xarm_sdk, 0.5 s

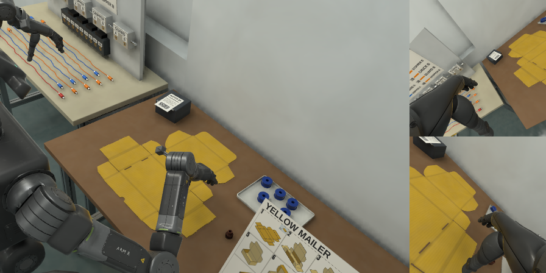R 522 -196 128, 0 -4 -100, 99 11 -1, 96, tips 15 -12 123, 21 106 124, 4 106 125, -13 107 122, -28 104 102. L 350 449 373, 0 0 -100, -100 0 0, 96, tips 15 12 123, 21 -106 124, 4 -106 125, -13 -107 122, -28 -104 102. Base. Camera -174 -810 1171, 57 50 -66, 73 -67 12
right.set_servo_cartesian([522.2, -195.7, 127.6, -179.6, 2.3, 96.5])
right.set_gripper_position(850)
right.move_thumb(15.1, -12.0, 123.1)
right.move_index(21.1, 105.7, 124.2)
right.move_middle(4.0, 106.3, 125.3)
right.move_ring(-12.5, 106.8, 121.6)
right.move_little(-28.2, 104.4, 102.2)
left.set_servo_cartesian([350.4, 448.9, 372.5, -179.9, -0.1, -90.0])
left.set_gripper_position(850)
left.move_thumb(15.0, 12.0, 123.1)
left.move_index(21.1, -105.7, 124.2)
left.move_middle(4.0, -106.2, 125.3)
left.move_ring(-12.6, -106.9, 121.5)
left.move_little(-28.2, -104.4, 102.2)
base.move(0.0, 0.0, 0.0)

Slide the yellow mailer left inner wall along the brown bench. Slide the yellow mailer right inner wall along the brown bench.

right.set_servo_cartesian([504.5, -209.5, 121.8, -174.0, 0.1, 90.2])
right.move_thumb(14.9, -11.9, 123.1)
right.move_index(21.1, 105.6, 124.3)
right.move_middle(3.9, 106.2, 125.3)
right.move_ring(-12.6, 106.7, 121.6)
right.move_little(-28.2, 104.3, 102.2)
left.set_servo_cartesian([350.5, 448.7, 372.8, -179.9, -0.1, -90.0])
